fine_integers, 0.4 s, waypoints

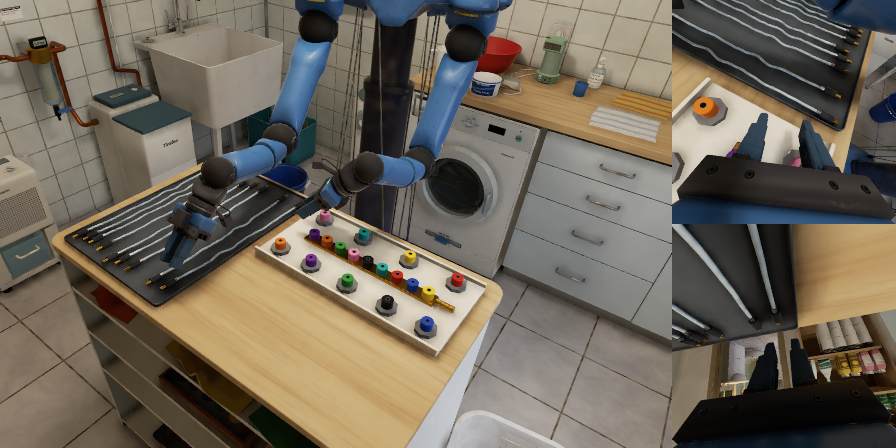R 793 -391 78, 63 -32 -71, 45 89 0, 21. L 507 -146 72, -9 -70 -71, -99 12 0, 44. Base. Camera 1554 90 820, -79 -12 -60, -18 98 5
79337,-39098,7831,5563,23064,-2251,2109,50695,-14603,7207,16358,-18528,6720,4437,0,0,0

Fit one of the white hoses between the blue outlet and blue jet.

79564,-39664,2386,5806,22992,-2458,2109,50697,-14604,7164,16360,-18526,6717,4437,-9,4,1
